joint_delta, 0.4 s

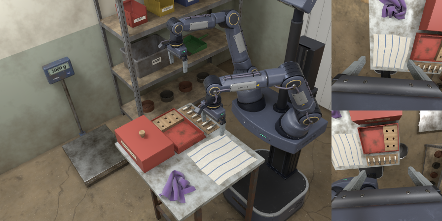R joints -9 7 -14 71 -18 100 -8, 410 -356 396, 0 0 -100, 0 -100 0, 110. L joints -30 39 -1 62 -17 90 30, 514 36 309, 0 0 -100, 0 -100 0, 110. Torso joints 499. Base. Camera 1198 813 1301, -38 -66 -65, -82 57 -9

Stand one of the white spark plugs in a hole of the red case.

R523519486540501481484460 L500501500497500502499460 B500500500
